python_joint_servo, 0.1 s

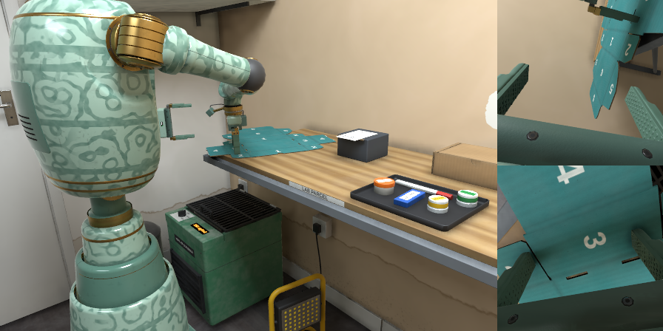R joints 78 6 -95 71 102 -94 132, 489 4 33, 1 -1 -100, 59 81 0, 110. L joints -16 16 6 116 109 -39 20, 432 210 115, 82 -57 -1, -1 0 -100, 110. Torso joints 348. Base. Camera -337 -1040 396, 61 73 -31, 75 -66 -5
right.servo_j([1.364, 0.099, -1.656, 1.241, 1.784, -1.636, 2.306])
right.gripper.move(0.110)
left.servo_j([-0.277, 0.278, 0.105, 2.031, 1.908, -0.678, 0.342])
left.gripper.move(0.110)
torso.move(0.348)
base.move(0.000, 0.000, 0.000)

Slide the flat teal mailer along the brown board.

right.servo_j([1.354, 0.108, -1.662, 1.244, 1.782, -1.639, 2.273])
left.servo_j([-0.274, 0.281, 0.104, 2.031, 1.905, -0.676, 0.348])
torso.move(0.347)
